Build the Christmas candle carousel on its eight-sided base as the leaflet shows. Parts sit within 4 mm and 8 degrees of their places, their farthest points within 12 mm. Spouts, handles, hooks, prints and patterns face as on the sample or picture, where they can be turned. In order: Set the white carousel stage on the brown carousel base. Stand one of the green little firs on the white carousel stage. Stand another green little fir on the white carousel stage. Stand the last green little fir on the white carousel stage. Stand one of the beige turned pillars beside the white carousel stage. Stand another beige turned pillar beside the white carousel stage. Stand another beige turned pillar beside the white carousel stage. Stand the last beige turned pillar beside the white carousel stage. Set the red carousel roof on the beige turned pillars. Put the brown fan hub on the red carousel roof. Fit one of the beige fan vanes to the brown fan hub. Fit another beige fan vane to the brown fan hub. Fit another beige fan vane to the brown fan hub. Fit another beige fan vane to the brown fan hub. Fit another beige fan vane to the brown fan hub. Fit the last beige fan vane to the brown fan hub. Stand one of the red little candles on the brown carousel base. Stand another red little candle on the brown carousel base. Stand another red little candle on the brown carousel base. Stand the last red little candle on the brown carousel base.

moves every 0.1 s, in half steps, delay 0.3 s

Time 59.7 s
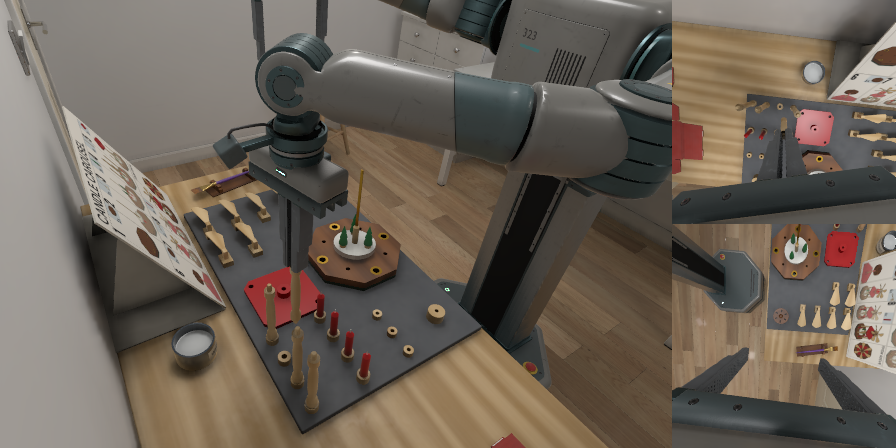C538 R478575490500600500412500453128e495534569 L491606361499600499427500568007e576545347

L571528619
L569550615e495526502
L560562605e490530506
L550566589
L538562563503500499500
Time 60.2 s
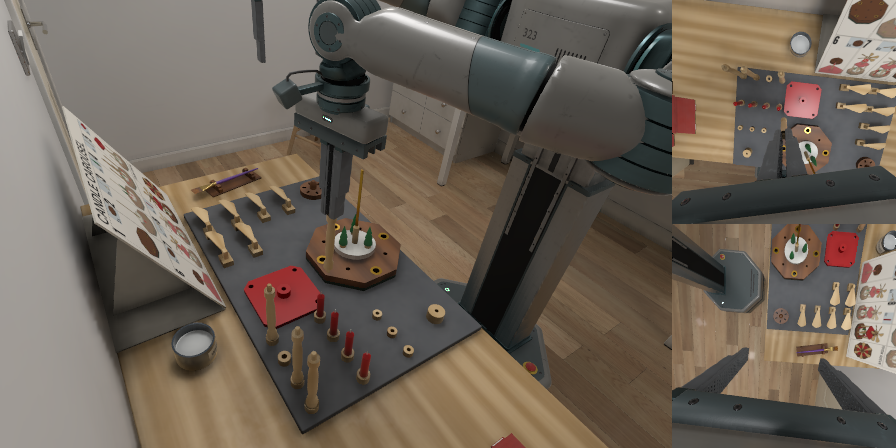C538 R478575490500600500412500453128e495534569 L504601384499600499427500568007e579543345

L524550538
L512536517
L506520505
hold
hold
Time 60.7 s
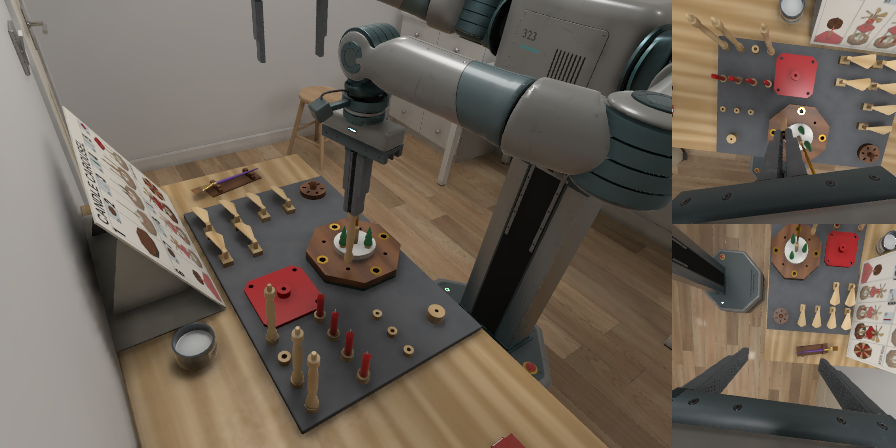C538 R478575490500600500412500453128e495535569 L513612400500600499427500568007e578549345

hold
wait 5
L503500499
L503504499
L503510499
L503512499
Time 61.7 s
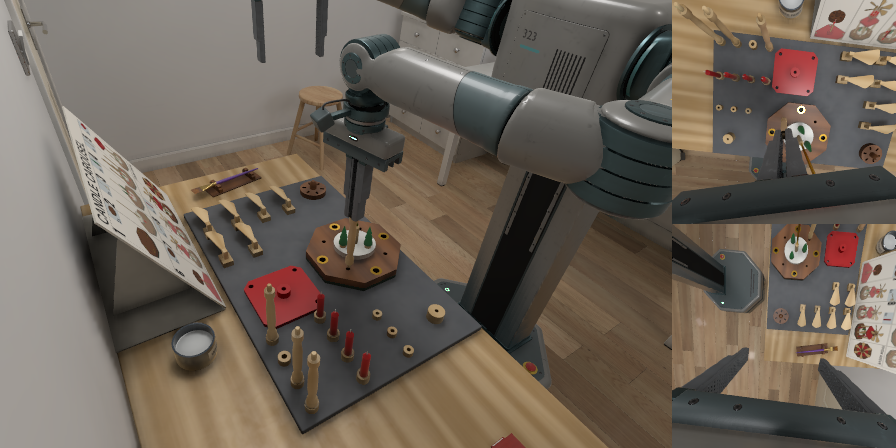C538 R478575490500600500412500453128e495535569 L513616401500600500427500568007e578550345

L503514499
L503512499499500502500
L503514499
L503516499
L503518499
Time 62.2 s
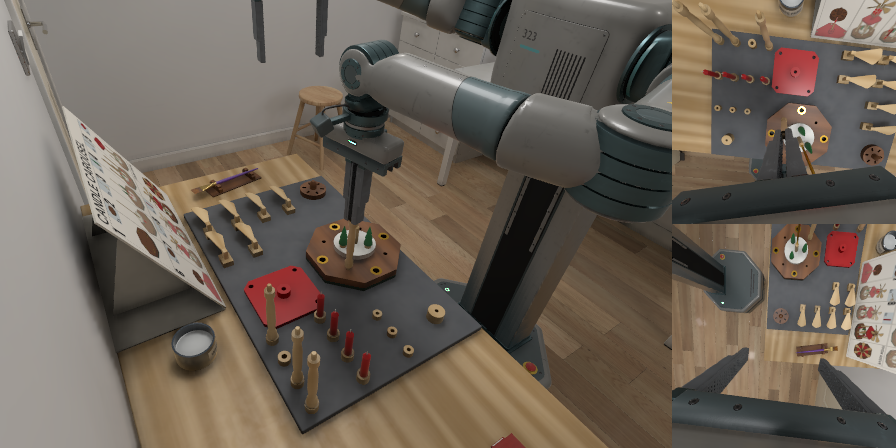C538 R478575490500600500412500453128e495535569 L513618401500600500427500568007e578551345

L503522499
L503524499
L503526499
L503526499
L503526499
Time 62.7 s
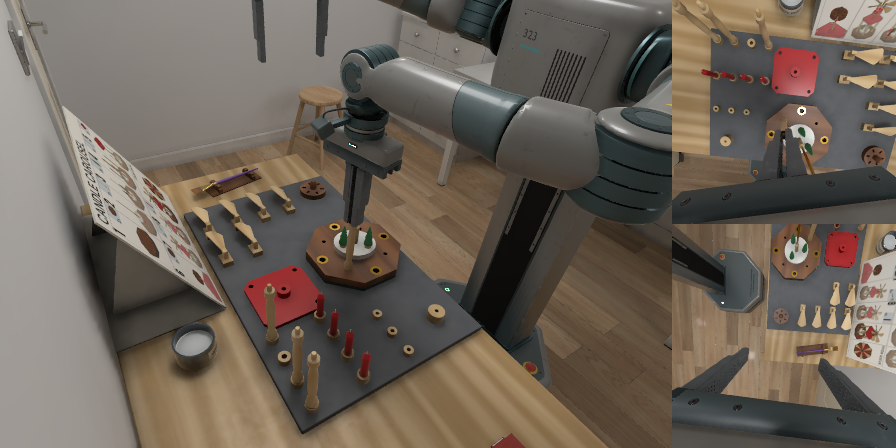C538 R478575490500600500412500453128e495535569 L513619401499600500427500568007e578552345

L503532499
L503534499
L501500498
L503500499
hold
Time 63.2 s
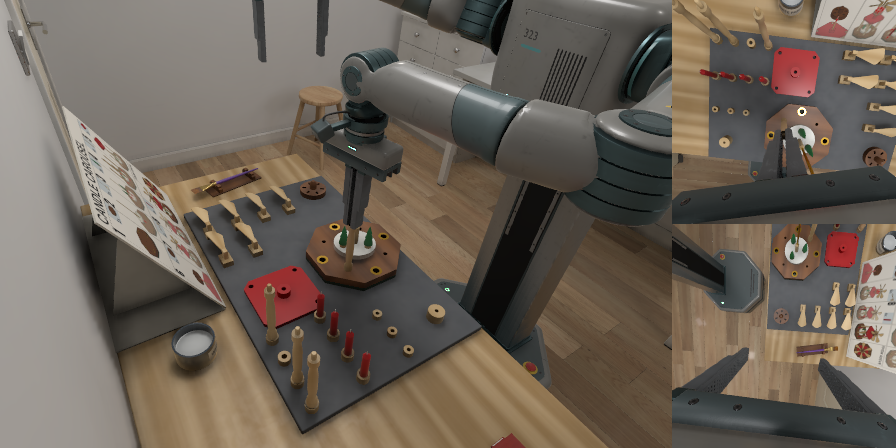C538 R478575490500600500412500453128e495535569 L513620401499600499427500568007e578553345

hold
L504500500
hold
L504500500
hold
